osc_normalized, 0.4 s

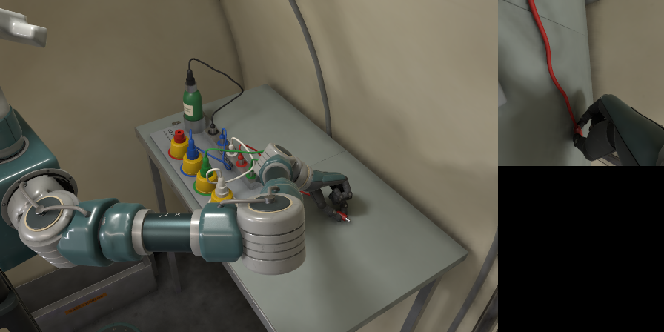R 607 -329 12, 7 -68 -73, 100 8 2, 1, tips 14 36 122, 16 59 123, 7 44 68, -10 41 60, -21 40 54. Base. Camera -13 -707 794, 49 56 -67, 75 -66 0

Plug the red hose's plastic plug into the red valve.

[0.003, -0.002, 0.019, 0.000, 0.000, 0.000, 1.00, 0.004, 0.011, -0.003, -0.002, -0.006, -0.002, 0.000, 0.001, -0.020, -0.001, 0.009, -0.014, -0.005, 0.003, -0.019, 0.000, 0.000, 0.000]
